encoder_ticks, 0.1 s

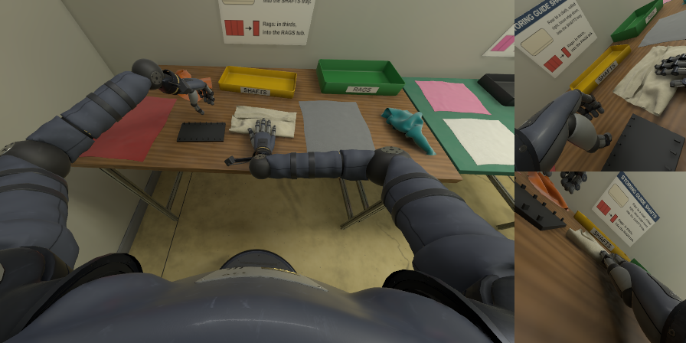R joints 64 15 -100 97 -2 -83 97, 577 14 810, 46 -5 -89, 89 2 46, 30, tips 56 104 74, 26 144 97, 5 154 102, -18 145 97, -39 120 89. L joints 66 48 -63 83 76 -51 2, 669 229 925, 10 -14 -98, -87 46 -15, 40, tips 15 -20 124, 21 -74 125, 4 -74 125, -13 -75 122, -28 -77 109. Torso joints 656. Base. Head 3 58. Camera 119 4 1353, 53 3 -85, 5 -100 0
2779,2223,911,3149,2022,1103,3157,30,56,104,74,26,144,97,5,154,102,-18,145,97,-39,120,89,2800,2589,1336,2987,2911,1470,2076,40,15,-20,124,21,-74,125,4,-74,125,-13,-75,122,-28,-77,109,656,0,0,2048,2082,2708

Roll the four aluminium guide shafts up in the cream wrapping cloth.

2774,2226,910,3166,2018,1089,3157,30,56,104,74,27,143,97,4,153,102,-17,145,98,-40,123,84,2800,2589,1336,2986,2911,1470,2076,40,15,-19,124,21,-75,125,4,-75,125,-13,-74,122,-28,-76,109,656,0,0,2048,2082,2708
